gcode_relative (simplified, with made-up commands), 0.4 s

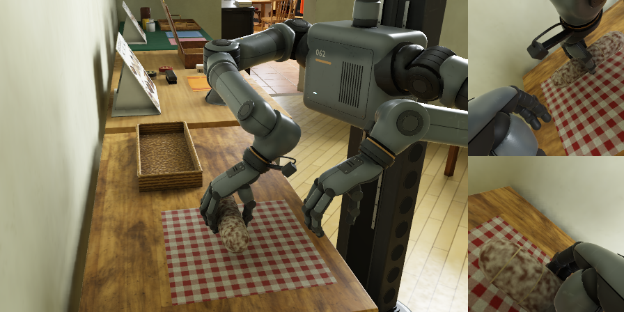R 548 129 59, 0 -1 -100, 93 -37 1, 46, tips 17 15 123, 26 77 125, 6 77 125, -15 78 121. L 441 318 129, 1 0 -100, -95 32 -1, 60, tips 17 -9 124, 27 -85 125, 6 -86 124, -16 -86 121. Base. Camera 1006 827 578, -51 -76 -40, -83 55 1

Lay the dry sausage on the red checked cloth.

T1 G91 G1 X4.6 Y-2.0 Z-34.3 A0.0 B0.0 C0.0 S30.5
T2 G91 G1 X7.6 Y-20.8 Z-28.5 A-0.3 B0.0 C-2.4 S61.4
